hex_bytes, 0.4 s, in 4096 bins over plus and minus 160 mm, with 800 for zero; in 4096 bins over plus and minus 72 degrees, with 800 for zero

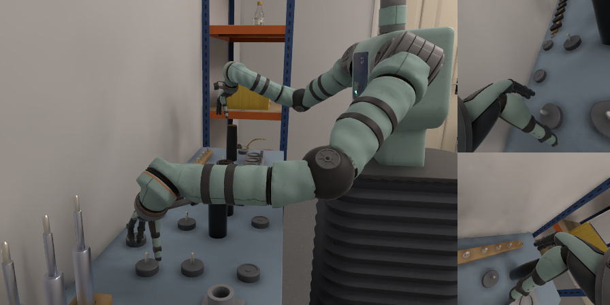R -24 226 1508, 0 100 0, -37 0 93, 81, tips 13 -10 103, 18 89 104, 3 90 105. L -172 392 696, 0 100 0, 66 0 -75, 81, tips 13 8 104, 18 -83 106, 3 -87 105. Base. Camera 451, 0 25 97, 100 -1 0

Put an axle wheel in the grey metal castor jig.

80080080080080080000080080080080080080080080080080F8038B980080080026D7FF7848047FE861806800867801800800800
